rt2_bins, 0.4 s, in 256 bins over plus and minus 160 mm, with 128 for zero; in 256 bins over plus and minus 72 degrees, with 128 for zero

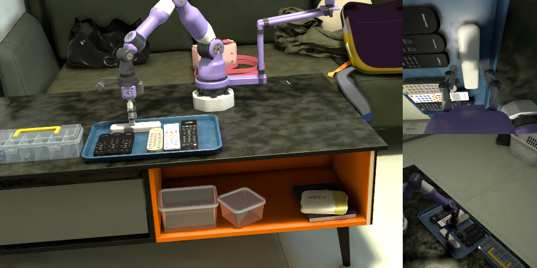R 224 -252 47, 0 0 -100, -100 -7 0, 51. Camera 1874 63 675, -92 -6 -39, -3 100 -6

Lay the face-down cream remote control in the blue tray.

0 128 128 186 128 128 128 96
